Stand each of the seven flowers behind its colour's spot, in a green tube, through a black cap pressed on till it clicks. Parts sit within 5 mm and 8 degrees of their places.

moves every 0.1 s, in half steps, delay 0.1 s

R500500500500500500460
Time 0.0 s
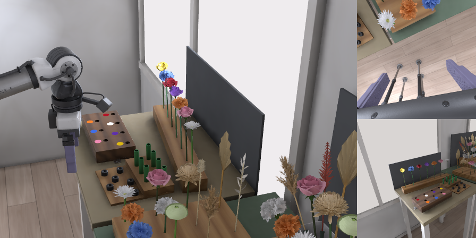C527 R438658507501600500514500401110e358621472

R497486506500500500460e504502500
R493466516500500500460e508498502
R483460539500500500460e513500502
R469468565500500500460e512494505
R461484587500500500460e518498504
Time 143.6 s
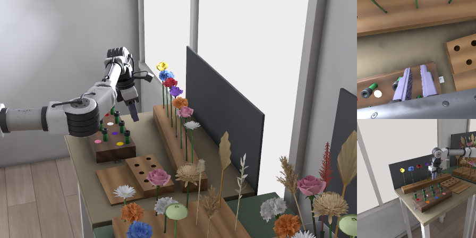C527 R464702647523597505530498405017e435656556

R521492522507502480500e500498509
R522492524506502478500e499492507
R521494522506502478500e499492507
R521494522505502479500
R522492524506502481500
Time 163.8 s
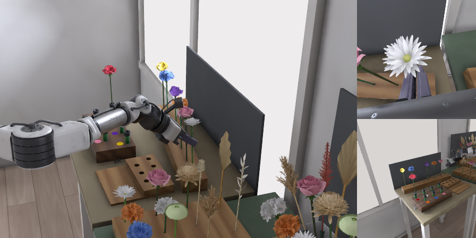C527 R513692591572562530540498408005e418646501

R476434511e486456496
R453446522e485460494
R430456539e490468499
R418466554e497472506
R416476571e507474521
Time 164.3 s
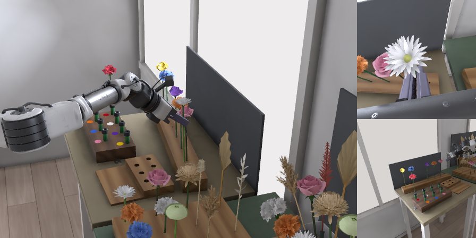C527 R506678594572562530540498408004e415636501

R422482582e518476536
R430488589e526478552
R435490593e532480562
R436492595e532482571
R437492596e538502577
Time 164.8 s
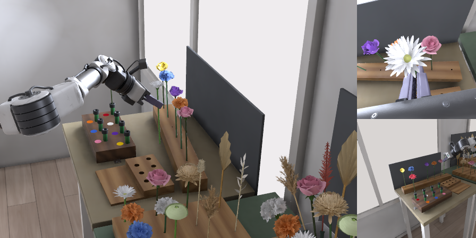C527 R485672616572562530540498408004e420630512

R437494596500498500500e541522578
R437494594e536514585
R437496594e526496593
R437494596e519488601
R437494596e513488602
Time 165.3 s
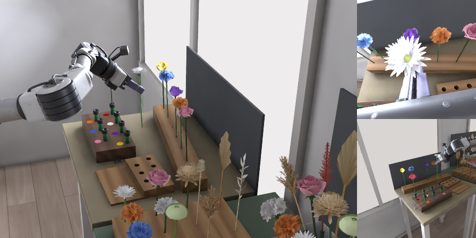C527 R468671641572562530540498408004e428631533

R437496594e508490605
R437496594e502492606
R438494596e496494605
R441498592e491498603
R447504582500500500500e488502594
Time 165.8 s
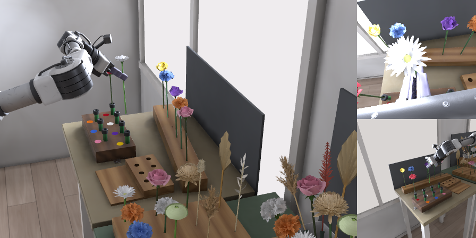C527 R452669665572562530540498409004e430628560

R461514558e490508569
R475520537e495512544
R488518516e497506520
R497508506e499504507
hold
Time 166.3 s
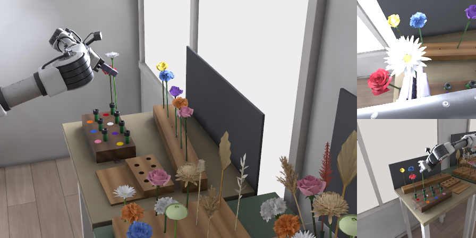C527 R443673679572562530540498408004e428630576

hold
R501512497
R501522497
R502528499
R502530499
